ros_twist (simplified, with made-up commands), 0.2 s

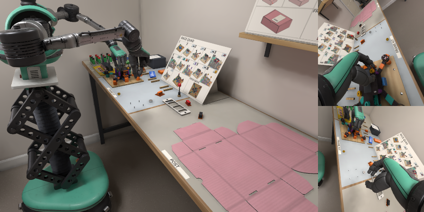R 385 -365 186, 1 0 -100, 64 77 1, 23, tips 15 28 124, 23 66 125, 6 66 125, -10 41 66, -21 39 60. L 420 39 90, 0 1 -100, -32 95 1, 21, tips 10 -30 124, 24 -66 126, 7 -66 126, -10 -40 66, -21 -39 60. Base. Camera 62 -1199 494, 40 79 -47, 89 -46 -1

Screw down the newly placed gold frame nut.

right_twist: {linear: {x: 0.000, y: 0.000, z: 0.000}, angular: {x: 0.00, y: 0.00, z: 0.00}}
right_gripper: {position: 0.024}
right_thumb: {thumb_x: 0.000, thumb_y: 0.000, thumb_z: 0.000}
right_index: {index_x: 0.000, index_y: 0.000, index_z: 0.000}
right_middle: {middle_x: 0.000, middle_y: 0.000, middle_z: 0.000}
right_ring: {ring_x: 0.000, ring_y: 0.000, ring_z: 0.000}
right_little: {little_x: 0.000, little_y: 0.000, little_z: 0.000}
left_twist: {linear: {x: 0.001, y: 0.002, z: -0.001}, angular: {x: 0.02, y: 0.01, z: 1.17}}
left_gripper: {position: 0.022}
left_thumb: {thumb_x: 0.010, thumb_y: 0.005, thumb_z: -0.001}
left_index: {index_x: 0.000, index_y: 0.000, index_z: 0.000}
left_middle: {middle_x: -0.006, middle_y: 0.000, middle_z: -0.004}
left_ring: {ring_x: 0.000, ring_y: 0.000, ring_z: 0.000}
left_little: {little_x: 0.000, little_y: 0.000, little_z: 0.000}
cmd_vel: {linear: {x: 0.000, y: 0.000}, angular: {z: 0.00}}
